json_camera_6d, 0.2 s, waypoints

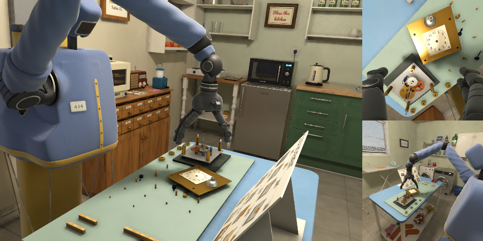R 81 66 1060, -8 96 26, -95 0 -30, 152, tips 0 -95 174, 15 97 173, -15 97 173. Base. Camera 472, 8 -96 -26
{"arm": {"position": [0.081, 0.066, 1.060], "rotation": [0.286, 0.277, -0.917, -0.955, -0.001, -0.298], "gripper": 0.152, "thumb": [0.000, -0.095, 0.174], "index": [0.015, 0.097, 0.173], "middle": [-0.015, 0.097, 0.173]}, "base": [0.000, 0.000, 0.000]}

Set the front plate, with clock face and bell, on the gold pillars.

{"arm": {"position": [0.078, 0.075, 1.036], "rotation": [0.638, 0.254, -0.727, -0.765, 0.108, -0.635], "gripper": 0.152, "thumb": [0.000, -0.097, 0.174], "index": [0.015, 0.098, 0.174], "middle": [-0.015, 0.096, 0.175]}, "base": [0.000, 0.000, 0.000]}
